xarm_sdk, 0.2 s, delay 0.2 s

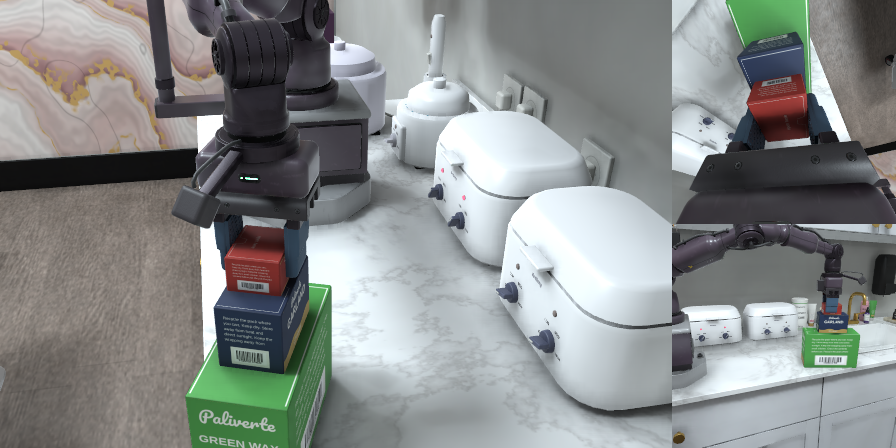R 532 -104 210, 0 0 -100, -37 -93 0, 48. Camera 1072 -139 535, -86 16 -48, 18 98 0
arm.set_servo_cartesian([531.7, -104.5, 210.4, -179.9, -0.1, -21.6])
arm.set_gripper_position(437)

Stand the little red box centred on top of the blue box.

arm.set_servo_cartesian([531.6, -104.5, 210.0, -179.9, -0.2, -21.6])
arm.set_gripper_position(728)
